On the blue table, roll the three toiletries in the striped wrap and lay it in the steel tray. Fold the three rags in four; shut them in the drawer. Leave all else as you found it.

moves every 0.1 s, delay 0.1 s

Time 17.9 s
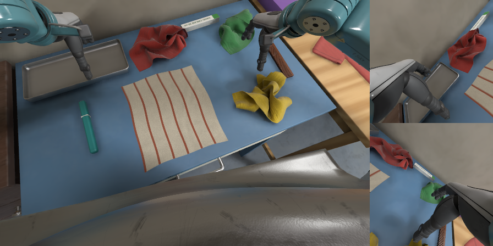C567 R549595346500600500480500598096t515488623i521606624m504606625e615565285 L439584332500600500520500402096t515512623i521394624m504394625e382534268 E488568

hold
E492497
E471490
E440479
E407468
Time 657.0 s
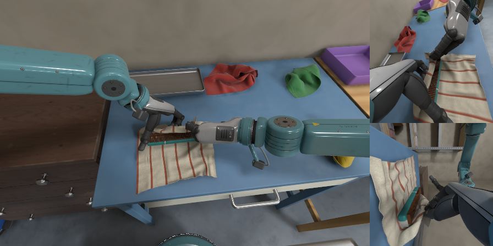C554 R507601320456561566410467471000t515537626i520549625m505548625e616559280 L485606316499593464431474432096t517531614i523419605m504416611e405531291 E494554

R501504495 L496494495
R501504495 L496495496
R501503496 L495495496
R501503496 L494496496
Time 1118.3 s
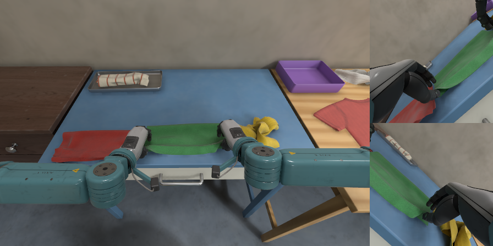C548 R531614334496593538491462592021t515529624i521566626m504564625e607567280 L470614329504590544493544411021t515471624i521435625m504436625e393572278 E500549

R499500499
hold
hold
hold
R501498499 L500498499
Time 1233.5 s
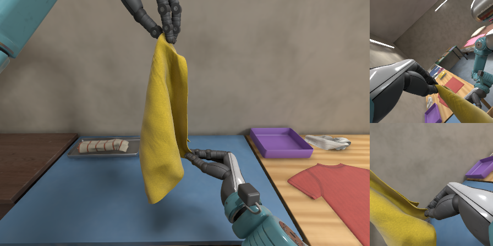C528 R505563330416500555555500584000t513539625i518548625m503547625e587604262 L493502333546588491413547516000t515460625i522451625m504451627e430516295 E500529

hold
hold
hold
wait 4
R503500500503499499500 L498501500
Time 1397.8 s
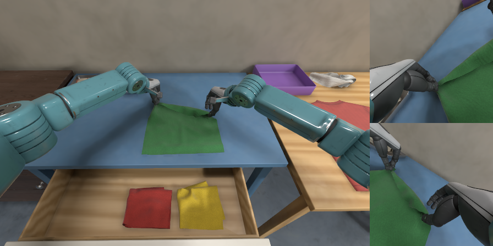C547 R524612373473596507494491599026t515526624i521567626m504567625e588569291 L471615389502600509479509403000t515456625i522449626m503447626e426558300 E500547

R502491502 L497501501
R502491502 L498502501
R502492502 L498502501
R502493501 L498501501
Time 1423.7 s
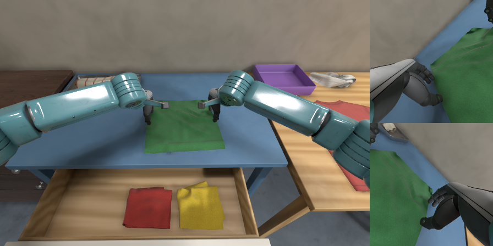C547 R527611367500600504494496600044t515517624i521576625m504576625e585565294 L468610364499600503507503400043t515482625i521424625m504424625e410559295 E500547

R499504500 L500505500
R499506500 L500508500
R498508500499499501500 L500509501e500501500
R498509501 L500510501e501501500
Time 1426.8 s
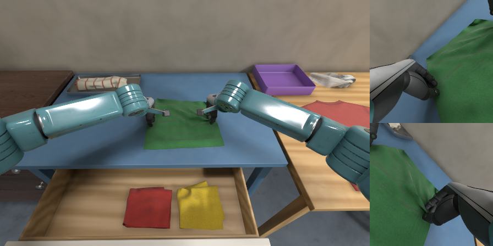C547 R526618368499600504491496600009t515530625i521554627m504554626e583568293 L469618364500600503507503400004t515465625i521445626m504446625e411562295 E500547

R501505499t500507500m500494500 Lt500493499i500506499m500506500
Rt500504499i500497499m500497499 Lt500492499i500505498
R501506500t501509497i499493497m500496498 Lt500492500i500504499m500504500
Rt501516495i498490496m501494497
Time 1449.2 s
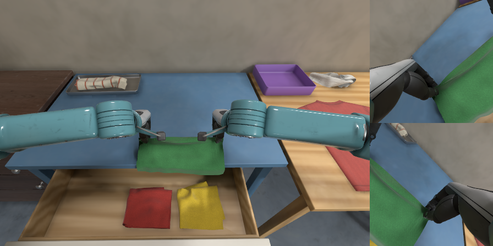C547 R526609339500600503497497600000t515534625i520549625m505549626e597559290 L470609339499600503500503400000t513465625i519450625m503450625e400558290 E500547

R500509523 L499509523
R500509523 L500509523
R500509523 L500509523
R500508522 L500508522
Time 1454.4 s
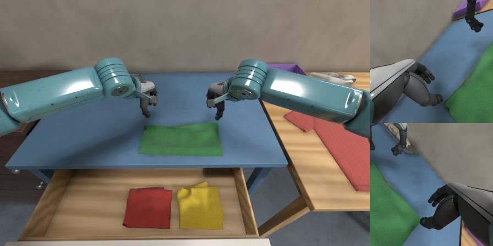C547 R526600358499600504475496597043t515517624i521576625m504576625e595553293 L471600363502600505477505403043t515482624i521424625m504423625e404552294 E500547

R497499487501483501500 L504498497500516499500
R497499487500483500500 L504498497501517499500
R497498487500484500500 L504499498501517500500
R497498487500484501500 L504499498501517500500
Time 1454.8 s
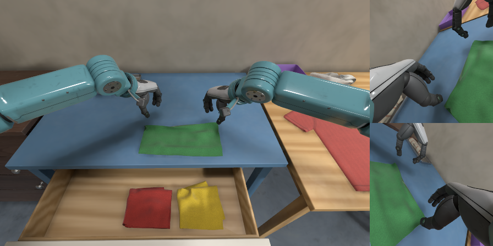C547 R524600353498600505451495587044t515517624i521576625m504576625e599553290 L472600361504600505454506411044t515483624i521424625m504423625e402552293 E500547

R497499488501483501500 L505498498501517500500
R493500488500483500500 L506500497500517500500
R490501489500484500500 L509501497500516500500e504498503
R486503490500484500500e495497504 L512503497500516500500e508499505
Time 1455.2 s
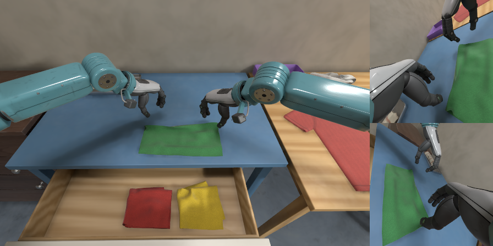C547 R522599347496600505432494573044t515517624i521576625m504576625e602552289 L474599360505600505434507425044t515483624i521424625m504423625e402552293 E500547

R484504490500484499500 L513503497500517501500
R483504491499484499500 L514504497499517501500
R482504491499484499500 L515505497499517500500
R483504491499484499500 L515505497500517500500
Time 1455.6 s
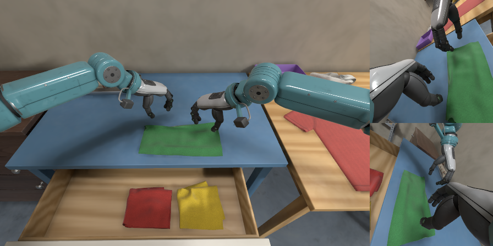C547 R516601343496600504416495554044t515517624i521576625m504576625e599552291 L480601359505600503418506444044t515483624i521424625m504423625e406552295 E500547

R483504490500484500500 L514504497500517501500
R483504490500484500500 L514504497500517501500
R483504490500484499500 L515504497500517501500
R482504490499484499500 L514504497500517501500
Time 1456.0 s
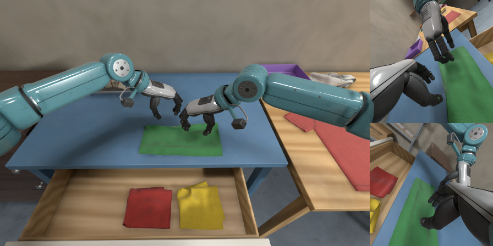C547 R508602339496600502406495533044t515517624i521576625m504576625e594554293 L486602358505600502406505466044t515483624i521424625m504423625e413555298 E500547

R482505491499485499500 L514505497500516501500
R483510493500487499500 L515511498499513501500
R484516494500490499500 L515516498499510501500
R487519497 L513519499500506501500
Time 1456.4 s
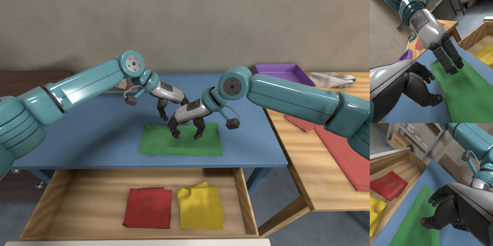C547 R501605335497600501401497512044t515517624i521576625m504576625e586556296 L492605356504600500401504488044t515483624i521424625m504423625e423556300 E500547

R490517499 L510517500501502501500
R494510500 L505510500
R498504500
hold
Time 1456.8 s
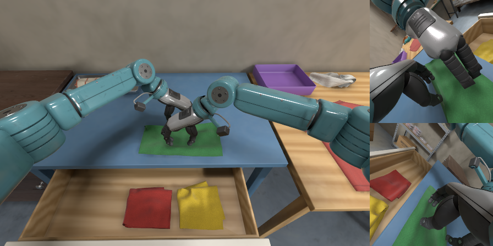C547 R497612334498600500400498507044t515517624i521576625m504576625e582559297 L497612356503600500400503494044t515483624i521424625m504423625e429559301 E500547

L500500500
R500500500500499500500
R500502500 L500502500
R500504500500500500500 L500504500
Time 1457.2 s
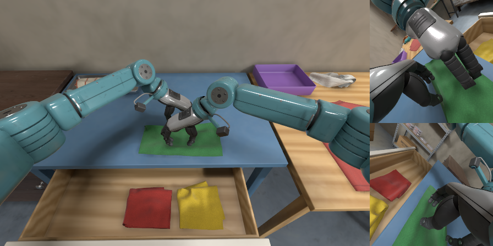C547 R496612335498600500400498507044t515517624i521576625m504576625e581560297 L497612356503600500400503493044t515483624i521424625m504423625e429559301 E500547

R500506500e501499500 L500506500
R501507500 L500507500
R501507501 L500508500500500501500
R500508500 L500508500
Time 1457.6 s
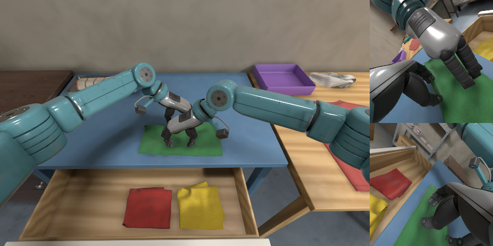C547 R497614335498600500400498507044t515517624i521576625m504576625e581560297 L497615356503600500400503493044t515483624i521424625m504423625e430560300 E500547

R500508500 L500508500
R500508500 L499509500
R500507500 L500509500
R500505500 L500504501
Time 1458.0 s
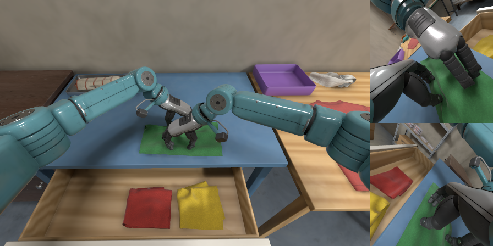C547 R497618335498600500400498507044t515517624i521576625m504576625e581562296 L496618356502600500400502493043t515482624i521424625m504423625e431562300 E500547

L499503500
hold
hold
R500503500t500505500i500495500m500495500 L500503501t500495500i500505500m500505500
R500503500500500501500
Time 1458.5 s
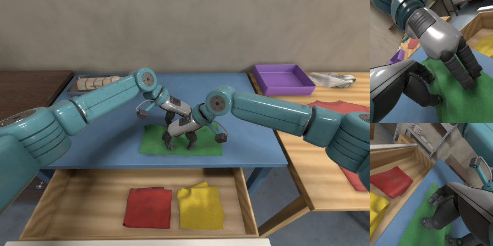C547 R497618335498600501400498507044t515517624i521576625m504576625e581562297 L497618356502600500400502493044t515483624i521424625m504423625e431562300 E500547

R500504500i500495500 Li500505500m500505500
Rt500505500i500495500m500495500 Lt500495500i500505500m500505500
Ri500495500 Li500505500m500505500
Rt500505500i500495500m500496500 Lt500495500i500505500m500505500
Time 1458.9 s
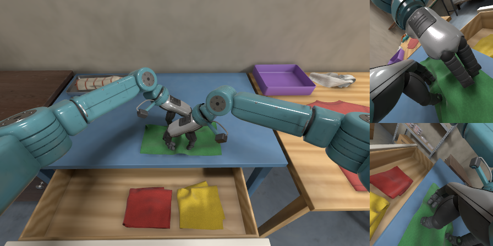C547 R497618335498600501400497507036t515519624i521570625m504570625e581562297 L497618356502600500400502493035t515480624i521430625m504429625e432562300 E500547

Rt500505500i500495500m500495500 L500502500t500495500i500505500m500505500
Rt500506500i500495500 Lt500495500i500505500m500505500
Ri500495500m500495500 Lt500495500i500505500m500505500
Rt501507500i500495500m500495500 L499503501t500494500i500505500m500505500
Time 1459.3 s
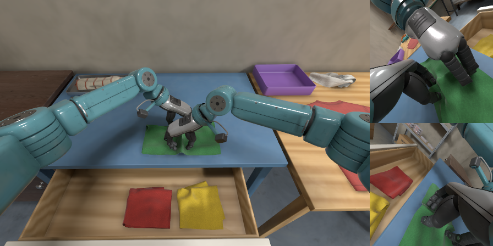C547 R496618335498600501400498507027t515522625i521564625m504565625e581562297 L497618356502600500400502493025t515476625i521436625m504436625e431562300 E500547

Rt501507500i500495500m500495500 Lt500494500i500506500m500505500
R500504500t501507500i500494500m500495500 Lt500494500i500506500m500505500
Rt500507500i500494500m500495500 L500503500t500494500i500506500m500505500
Rt500508500i500494500m500495500 Lt500493500i500506500m500505500
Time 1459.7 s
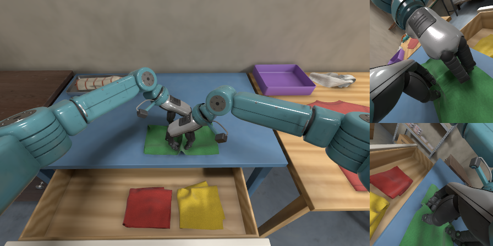C547 R496618335498600501400498507016t515527625i521558626m504559625e581562297 L497618356502600500400502493014t515471625i521443626m504442625e431562300 E500547

Rt500508499i500494499m500495500 Lt500493500i500507500m500505500
Rt500508499i500493499m500495500 Lt501496499i500507498m500506499
Rt501503499i500494499m500495500 Li500506498m500506499
Rm500494499 Lm500507499
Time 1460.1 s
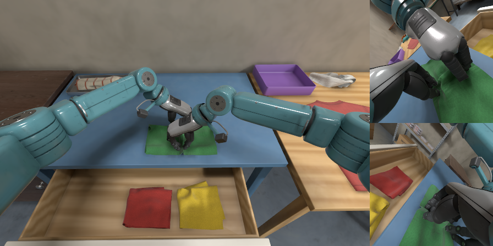C547 R496618335497600501400497507005t514533625i521552626m504553626e581562297 L497618356502600500400502493005t515468626i522449626m504446626e431562300 E500547

Rt501506499m500498499 Lt501491498i499503499m500502499
Rt501512497i499494498m500497498 Lt501485497i499505498m501502498
Rt502518495i498490496m500496497 Lt502480494i499509496m501504497
Rt502519494i498489495m500494497 Lt502480494
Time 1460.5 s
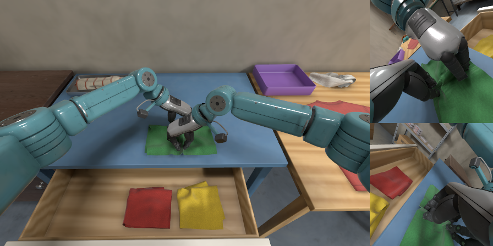C547 R496618335497600501400497507003t514533625i522550626m504552626e581562297 L497618356502600500400502493003t514468625i521452625m504449626e431562300 E500547

Lt502481494i498511495
R501505500
hold
L500503501i496510496
R500505500
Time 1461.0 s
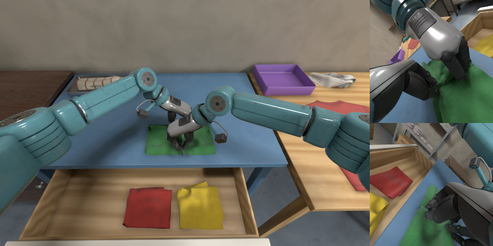C547 R496618335497600501400497507002t514534625i520551626m503552626e581562297 L497618356502600500400502493001t515466625i524453625m504449625e431562300 E500547

L500504501
R500504500
L500503500
hold
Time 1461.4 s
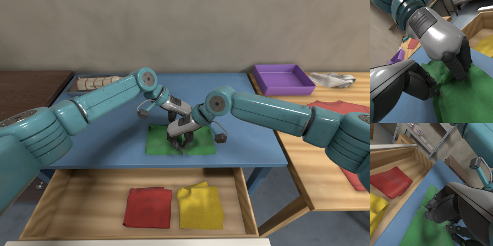C547 R496618335497600501400497507002t514534625i520551625m503552626e581562297 L497618356502600500400502493001t514466625i522452625m504449625e432562300 E500547

R500504500
R499504500 L500503501
hold
L500504501
R500505500
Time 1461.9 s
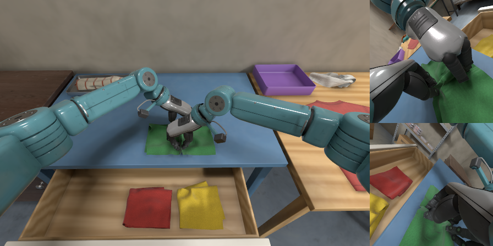C547 R496618335497600501400497507002t514534625i520551625m503551626e580562297 L497618356502600500400502493001t514466625i522452625m504449625e432562300 E500547

L500503500
hold
R500504500
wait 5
R500501500 L500500501
R500497500 L500496501
R500491500 L500491500
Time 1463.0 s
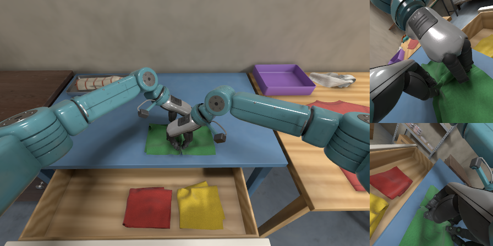C547 R496618335497600501400497507001t514534625i520550625m503551626e580562297 L497618356502600500400502493001t514466625i522452625m504449625e432562300 E500547

R500486500 L499486500
R500484500499500500500 L499484500500500499500
R500484500 L500484500
R500484500 L500484500
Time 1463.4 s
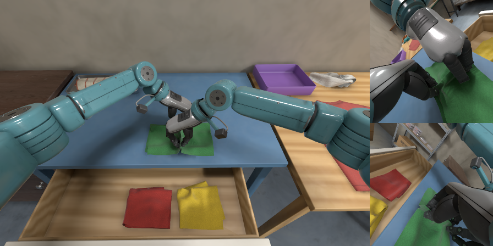C547 R496613335497600500400497507001t514535625i520551625m503551626e581560297 L497613356502600500400502493001t514466625i522452625m504449625e430560300 E500547

R501484499500500501500 L500484500
R501484499 L499484500499500499500
R500484499 L500484500
R499484499 L500484500
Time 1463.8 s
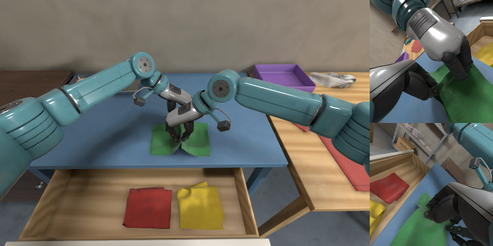C547 R496606334496600500400496507001t514535625i520551625m503551626e582557297 L497606356503600500400503493001t514466625i522452625m504449625e429557301 E500547

R500485499 L500485499
R500485499 L500485499
R500485499e501489502 L500484499
R500484499 L500484499
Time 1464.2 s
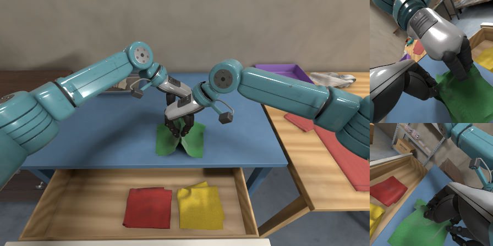C547 R496599334496600500400496507001t514535625i520551625m503551626e582554298 L497599356504600499400504493001t514466625i522452625m504449625e428554302 E500547

R500484499 L500485498
R500485498 L500485498e496489501
R501485497 L500484497
R500485495 L500485496
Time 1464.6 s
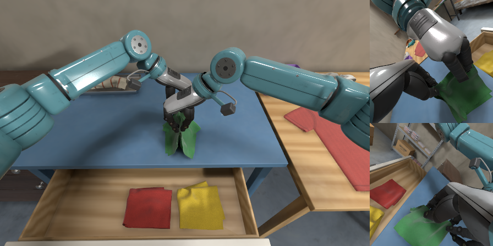C547 R496593333496600500400496507001t514535625i520551625m503551626e583550299 L497592355504600500400504493000t514466625i522452625m504449625e427551302 E500547

R500485494 L500485494
R500485494 L500486494
R500485493 L500485494
R500485494 L500485494
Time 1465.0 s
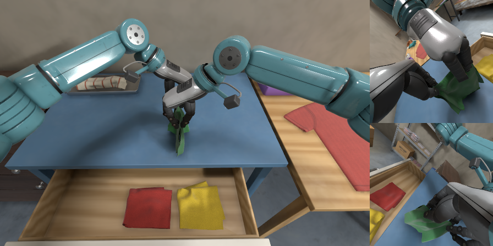C547 R496586331496600500400496507001t514535625i520551625m503551626e584547299 L497586353504600500400504493000t514466625i522452625m504449625e424547302 E500547

R500486494 L500486494
R500489495 L500489495
R500492496 L500492496
L500495498
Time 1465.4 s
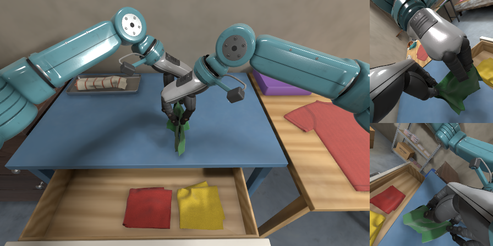C547 R496580329496600500400496507001t514535625i520551625m503551626e585544299 L497580350504600500400504493000t514466625i522452625m504449625e423545302 E500547

hold
R500500500
hold
hold
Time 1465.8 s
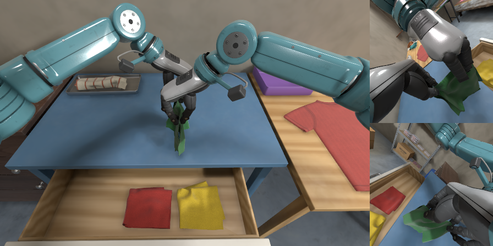C547 R496579328496600500400496507001t514535625i520551625m503551626e585544299 L497579350504600500400504493000t514466625i522452625m504449625e422545302 E500547

hold
hold
hold
hold
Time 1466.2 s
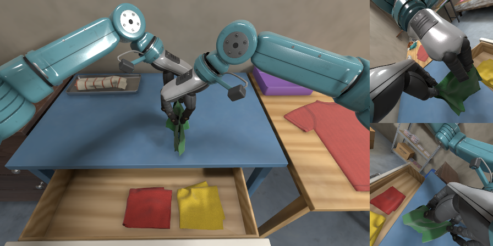C547 R496579328496600500400496507001t514535625i520551625m503551626e585544299 L497579350504600499400504493000t514466625i522452625m504449625e422545302 E500547

hold
hold
hold
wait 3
B500504500
